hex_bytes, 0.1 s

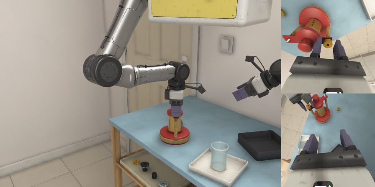R 380 360 1004, -70 58 42, 51 0 86, 66. L 136 446 1030, 0 100 0, -17 0 -99, 35. Base. Camera 598, -1 33 94, 100 3 0

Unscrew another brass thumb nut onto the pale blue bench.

8008008008008008004C48008008048067FBA9E9FC800800800
